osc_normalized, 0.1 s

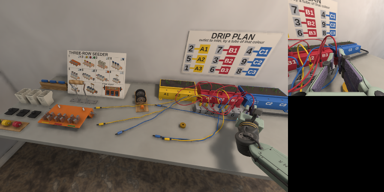R 773 -440 109, 88 -47 -5, -47 -88 2, 11. Base. Head 9 38. Camera 241 13 548, 78 12 -62, 16 -99 0

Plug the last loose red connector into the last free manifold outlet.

[0.042, -0.006, -0.035, 0.000, -0.003, 0.017, 1.00, 0.000, 0.000, 0.000, 0.000, 0.000]
